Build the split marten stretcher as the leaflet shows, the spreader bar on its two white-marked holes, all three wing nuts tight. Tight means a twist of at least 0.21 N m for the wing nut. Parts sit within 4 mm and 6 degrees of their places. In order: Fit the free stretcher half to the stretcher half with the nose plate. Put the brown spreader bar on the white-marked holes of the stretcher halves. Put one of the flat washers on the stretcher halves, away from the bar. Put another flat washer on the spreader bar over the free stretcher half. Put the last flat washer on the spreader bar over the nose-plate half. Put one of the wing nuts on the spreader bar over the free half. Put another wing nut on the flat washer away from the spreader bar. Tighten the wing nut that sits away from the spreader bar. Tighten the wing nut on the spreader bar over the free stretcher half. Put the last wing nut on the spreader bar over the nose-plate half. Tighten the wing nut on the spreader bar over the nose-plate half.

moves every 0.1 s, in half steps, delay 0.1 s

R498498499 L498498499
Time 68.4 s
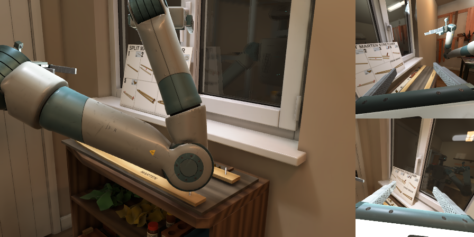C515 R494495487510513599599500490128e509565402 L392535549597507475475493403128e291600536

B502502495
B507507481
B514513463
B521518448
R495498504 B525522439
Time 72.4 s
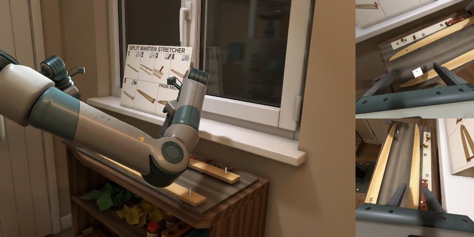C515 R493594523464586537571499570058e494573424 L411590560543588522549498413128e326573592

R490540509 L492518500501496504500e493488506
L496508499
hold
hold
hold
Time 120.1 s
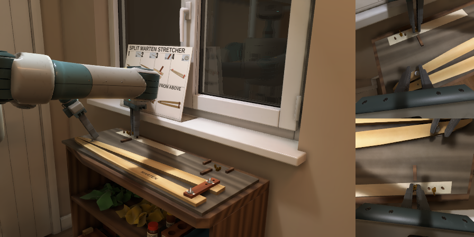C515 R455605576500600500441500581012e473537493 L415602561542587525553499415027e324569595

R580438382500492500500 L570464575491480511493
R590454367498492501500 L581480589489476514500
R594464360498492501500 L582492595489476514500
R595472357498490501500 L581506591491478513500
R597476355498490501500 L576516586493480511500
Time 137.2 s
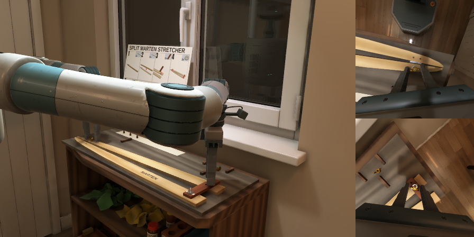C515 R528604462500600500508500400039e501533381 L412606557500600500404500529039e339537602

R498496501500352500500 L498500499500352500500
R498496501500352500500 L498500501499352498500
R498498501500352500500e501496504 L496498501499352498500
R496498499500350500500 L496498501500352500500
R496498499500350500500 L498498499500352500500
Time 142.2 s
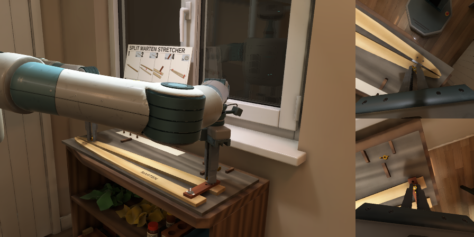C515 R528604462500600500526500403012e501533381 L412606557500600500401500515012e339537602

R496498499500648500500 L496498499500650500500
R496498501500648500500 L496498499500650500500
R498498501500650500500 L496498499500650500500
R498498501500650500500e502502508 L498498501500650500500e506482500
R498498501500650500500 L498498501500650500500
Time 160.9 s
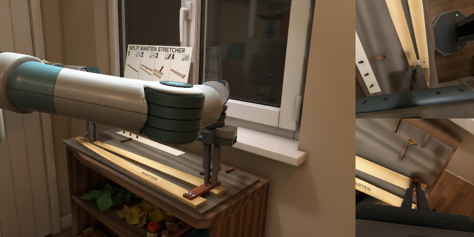C515 R528605461500600500589500455012e501532380 L413607557500600500424500435012e340540601

R496498501500600500500 L498498501500578500500
R496498501500604500500 L498498499500580500500
R496498501500604500500 L498498499500582500500
R496498501501602502500e502502506 L498498499500586500500
R494498502501598502500 L498498499500590500500
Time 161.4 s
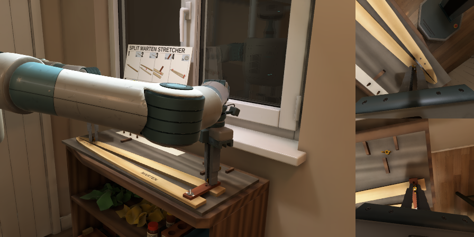C515 R528605460501600500542500409012e501533380 L413607557500600500402500480012e340538601

R495498504502596501500 L498498499500592500500
R495498504502594499500 L498498499500594500500
R495498504502594499500 L498498499500596500500
R497498503502590499500 L498498499500592500500
R497498503502568499500 L498498499501568502500
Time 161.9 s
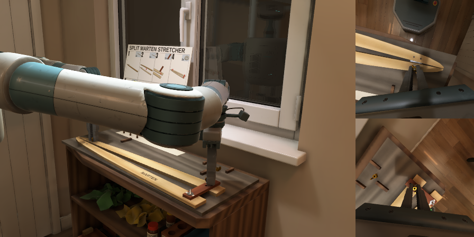C515 R528605460500600500478500403012e501533380 L413607557501600500409501542012e340536601

hold
L498498499501518502500
hold
hold
hold
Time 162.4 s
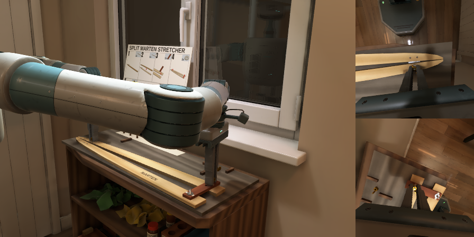C515 R528605460500600499451499413013e501533380 L413607557501600500424500565012e340536601

R497498505502504499518 L496498499501494502500
L496498499501486502500
L496498499501484502500
hold
R498496499502500499500 L498498499500494500500
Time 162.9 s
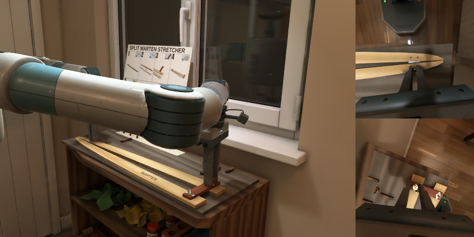C515 R528605461500600500450500413031e501534380 L413607557500600500421500561012e341536601

hold
hold
L498498501
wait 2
R498484499
R499470502500496500500e504484507
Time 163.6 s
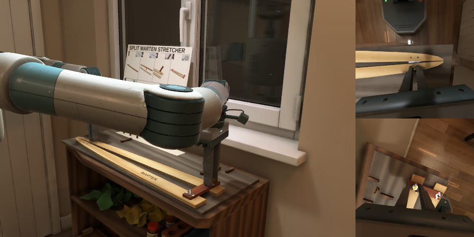C515 R528605461500600500450500413031e501534380 L413607557500600500420500560012e341536601

R501460512500470500500e507486517
R504462526500440500500e510490528
R506470534500414500500e513494538
R508478535500400500500
R508486535500394500500
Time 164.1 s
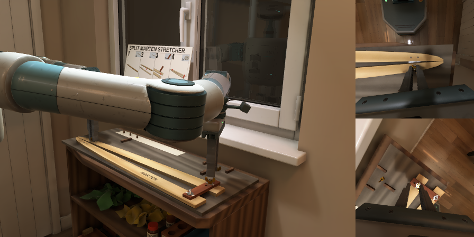C515 R529598465500600500481500402031e502531382 L413607557500600500420500560012e341536601

R508490535500392500497
R508492535499392498500
R508494535499392498500
R508494535499392498500
R508496535500392500500
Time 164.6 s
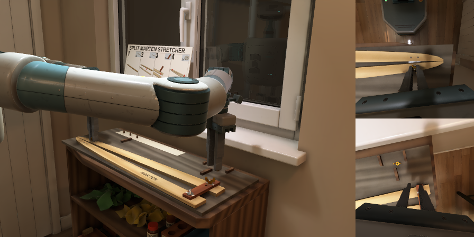C515 R531597472500600500553500415028e504531390 L413607557500600500420500560012e341536601

R508498535500392500500
R506500536502392499500e508500539
R508500535502392499500e508496539
R506502536502392499497
R508502535499390498500
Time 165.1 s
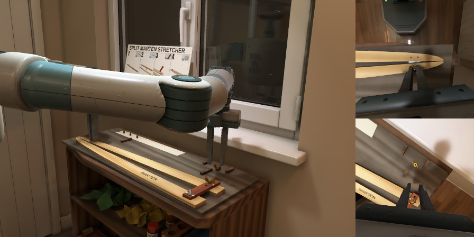C515 R534597479500600500597501475028e505531397 L413607557500600500420500560012e341536601

R508504535499390498500
R509506537499390498500
R509508537500392500500
R509512539500392500500
R510516541500396500500
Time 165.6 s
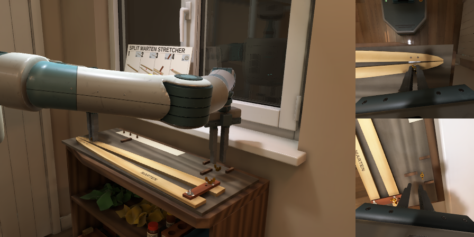C515 R536599486500600500587500549025e507532405 L413607557500600500420500560012e341536601

R508522539502410499500
R506526536502432499500
R503520524502458499500
R501510512499480498500
hold
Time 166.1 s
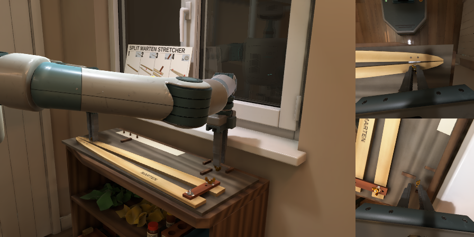C515 R538604493499600500551500586025e507534413 L413607557500600500420500560012e341536601

hold
hold
R496502507500508500500
R494510516500514500500
R495520518500514500500
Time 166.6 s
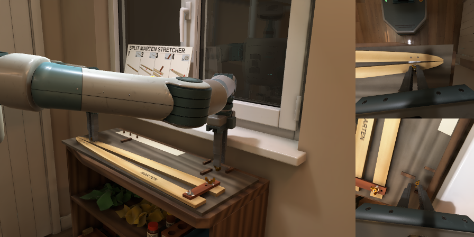C515 R538604494500600500551500586025e507534414 L413607557500600500420500560012e341536601

R496526516
R497528509
R497526505
R496518501
R498508499
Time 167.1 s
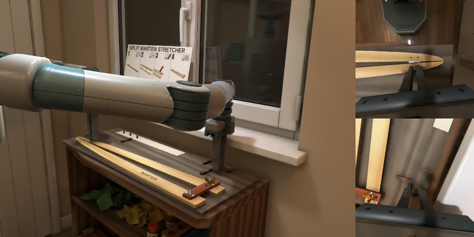C515 R538610497500600500556500583025e507537417 L413607557500600500420500560012e341536601

hold
hold
R498496499502500499476
hold
hold
hold
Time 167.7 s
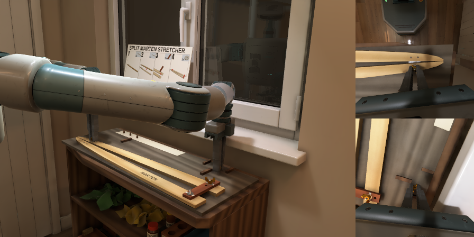C515 R538611496500600501556500583012e507537416 L413607557500600500420500560012e341536601

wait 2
R496486501
R495470497500498500500
R488448481500484500500
R479432458500466500500
R466434435498440501500e500466435
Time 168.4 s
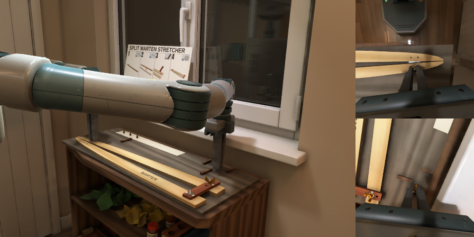C515 R537607496500600501554499584012e507536415 L413607557500600500420500560012e341536601

R459444418498422501500e496466418
R455460411498408501500
R454474407498404501500
R454482407498402501500
R453488405498402501500
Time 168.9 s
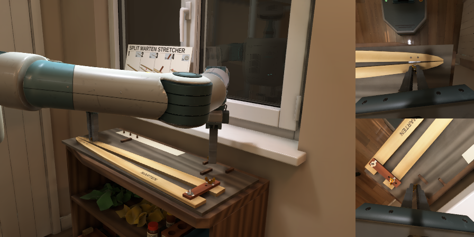C515 R530597481501600501505499600012e506530398 L413607557500600500420500560012e341536601

R451494406498400501500
R451498404499402502500
R450506402499404502500
R453512403501412502500
R460516420500434500500
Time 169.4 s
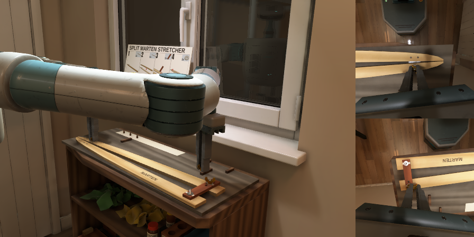C515 R520597460500600500435500576012e499528374 L413607557500600500420500560012e341536601

R470516440500458500500
R482510466
hold
R494500495
hold
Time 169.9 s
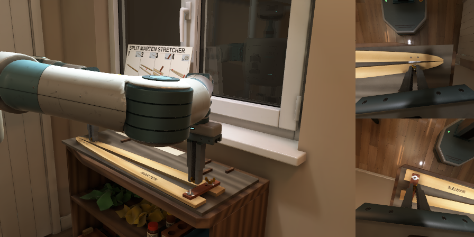C515 R516599450500600501419500558012e496528367 L413607557500600500420500560012e341536601

hold
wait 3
R491498492500486500500
R486500481500472500500
R481502472500460500500
R478502469500456500500
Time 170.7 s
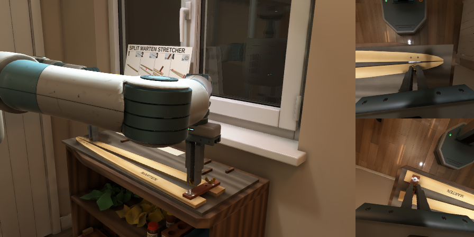C515 R515600448500600500414500551012e495528366 L413607557500600500420500560012e341536601

R482504476500466500500
R487506485500478500500
R494506493
R495508497
R498506499
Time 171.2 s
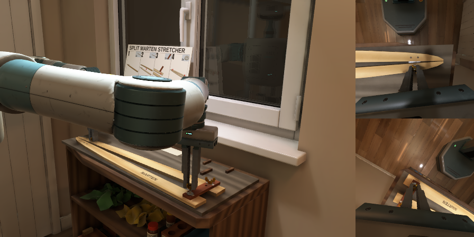C515 R512601445500600501406499534012e493527362 L413607557500600500420500560012e341536601

R498506499
hold
hold
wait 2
R498504501
R498510501500508500500
